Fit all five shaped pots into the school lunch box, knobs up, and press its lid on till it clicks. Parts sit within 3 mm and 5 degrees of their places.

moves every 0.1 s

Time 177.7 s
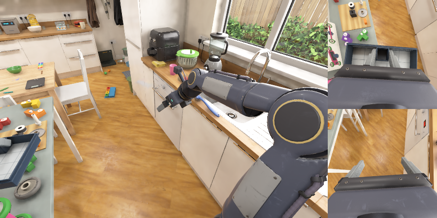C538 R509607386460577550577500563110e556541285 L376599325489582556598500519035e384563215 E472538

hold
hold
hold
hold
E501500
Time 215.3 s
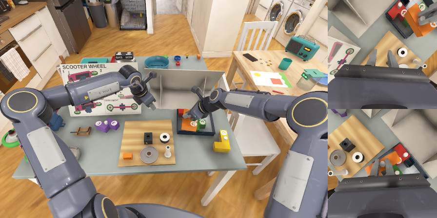C547 R530654376452581533557500582017e582562293 L485643380528593523562501422030e412579317 E513547

R496502515501489500500 L448493500502493498500e470498472
R497501510500493500500 L448492499502494498500e472500472
R498500505500496500500 L449493499501494498500
L448492500502493499500
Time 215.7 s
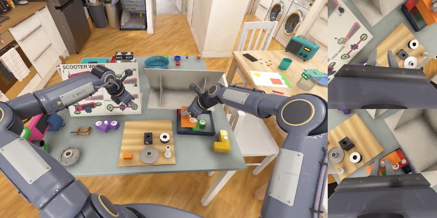C547 R529655380449581529548500587017e582568298 L462640381529592528570500428030e399578304 E513547

R501499500 L448492500502493499500
L448492499502493498500
L448493500502494498500
L448493500502494499500
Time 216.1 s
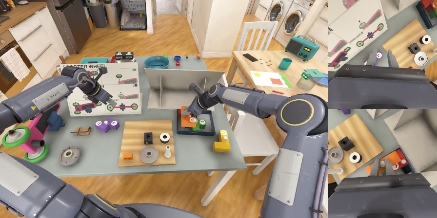C547 R529655381449581529549500587017e582569299 L438637382528590534577501436030e391577291 E513547

L449493500502493499500
L449492499502493499500
L452493499502494499500
L458494500501495499500
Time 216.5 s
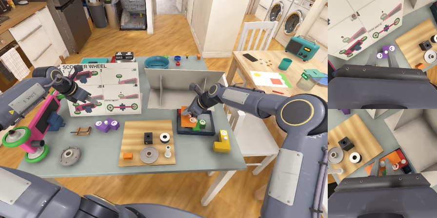C547 R529655381449581529549500587017e582569299 L416634382526588539583501444030e386579282 E513547

L466495500501495499500
L477496499
L487497498501498500500
L495498499
